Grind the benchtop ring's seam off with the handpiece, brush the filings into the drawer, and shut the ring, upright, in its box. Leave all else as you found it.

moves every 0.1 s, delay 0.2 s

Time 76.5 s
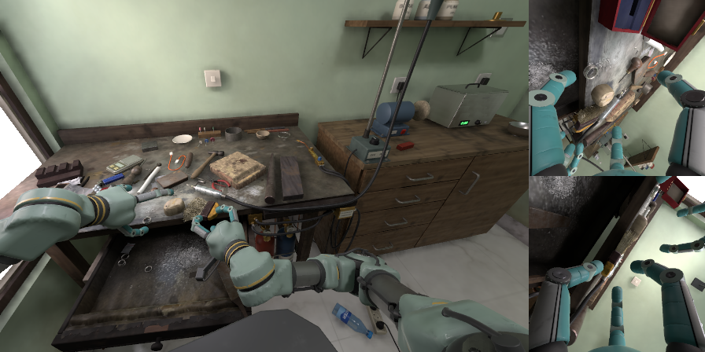C536 R465608348445524580486403520046t500469646i527516647m474516647e560620317 L421600355511562578419461543126t500571647i562464647m439465647e375585255 E478536

R497498498 L497498495500498500500 B501503494
R498498497500499500500 B501502496
L500498498
hold
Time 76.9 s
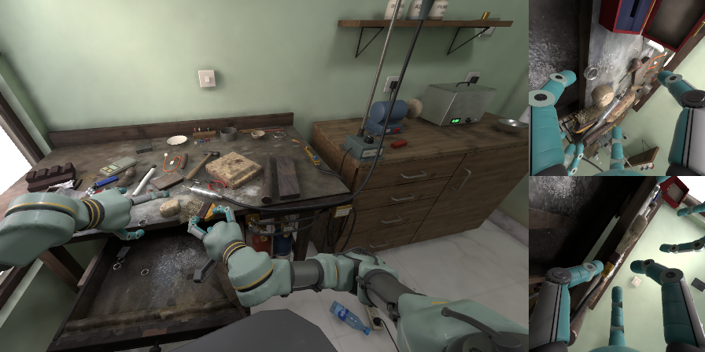C536 R463608347444525579486403520046t500469646i527516647m474516647e559620317 L419600353509562578417461540126t500571647i562464647m439465647e373585254 E478536

hold
hold
E511502
E535508
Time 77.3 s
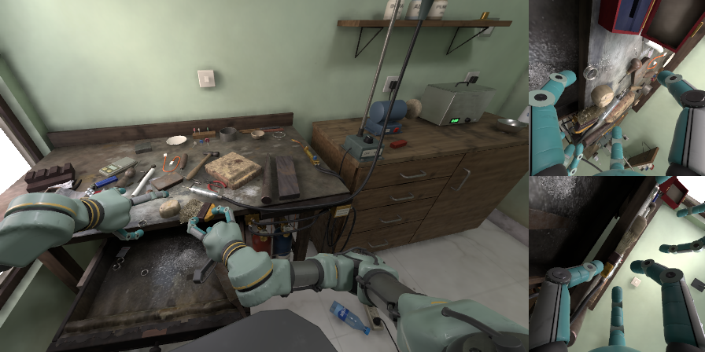C536 R463608347443525579486403520046t500469646i527516647m474516647e559620317 L419600353509562578417461540126t500571647i562464647m439465647e373585254 E478536

E565515
E586520
E587520
E565515
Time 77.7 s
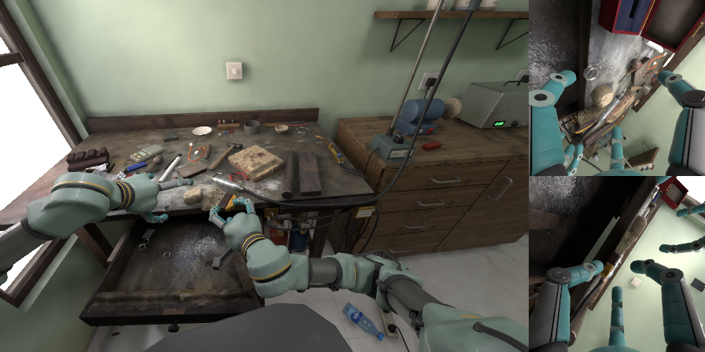C538 R482608352456525586489403522046t500469646i527516647m474516647e572619307 L439600364521562576424461552126t500571647i562464647m439465647e379584273 E487538

hold
hold
hold
hold
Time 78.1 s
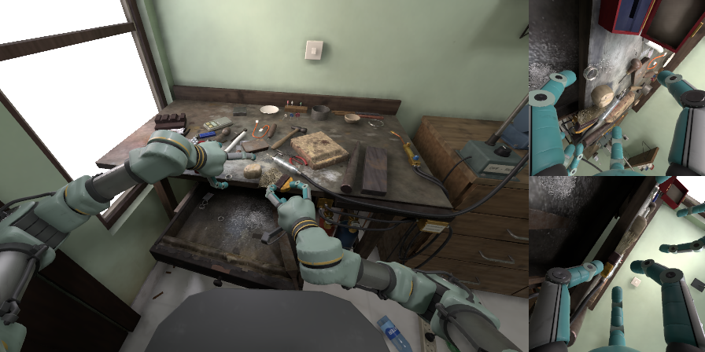C542 R516606353481525595495403524046t500469646i527516647m474516647e591618286 L477598376540562568441461571126t500571647i562464647m439465647e395583304 E502541

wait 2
L501503501502501498500
L501508502505501497500
L501510504505501497500
L501506504504501498500
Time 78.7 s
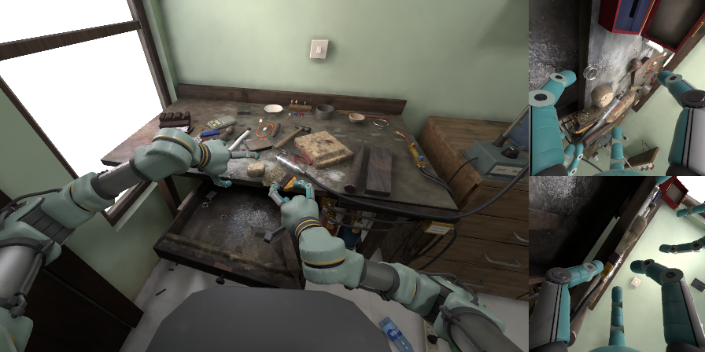C542 R517606352482525595495403524046t500469646i527516647m474516647e591618285 L479598377541561568442461571126t500571647i562464647m439465647e396583305 E503541

L501501506
L502497505
L502494504501500500500
L501492501
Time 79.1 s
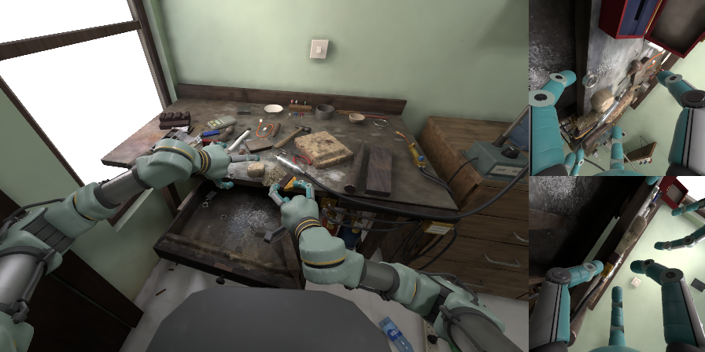C542 R517606352482525595495403524046t500469646i527516647m474516647e591618285 L479601379544556570441459570126t500571647i562464647m439465647e395587303 E503541

L500491500
L500490499
L501490500
L501491501
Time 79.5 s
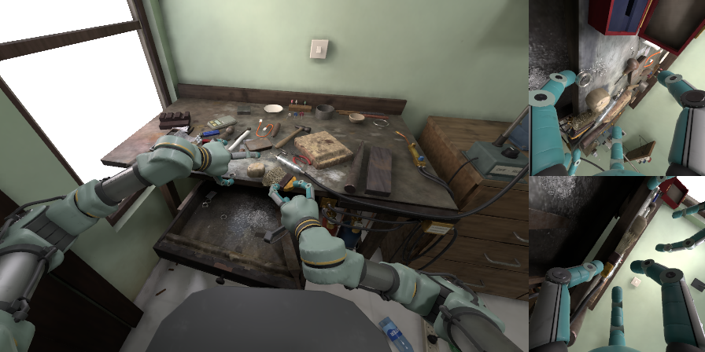C542 R517606352482525595495403524046t500469646i527516647m474516647e591618285 L479599380544556570441458570126t500571647i562464647m439465647e396586304 E503541

L502492503
L501492503
L502492503
L501492504
